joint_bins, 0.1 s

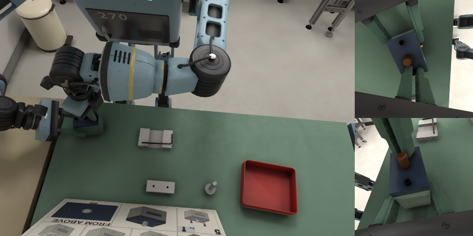R joints 90 50 -79 102 125 -58 -71, 451 -106 31, -19 80 -57, 97 24 0, 48. L joints 113 4 -85 91 88 -96 -22, 438 -58 86, 1 1 -100, -94 33 -1, 8. Torso joints 434. Base. Camera 768 176 740, -46 1 -89, -7 100 5

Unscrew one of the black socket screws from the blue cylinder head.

128 128 128 128 128 128 128 88 130 129 126 129 130 131 175 15 128 128 128 128
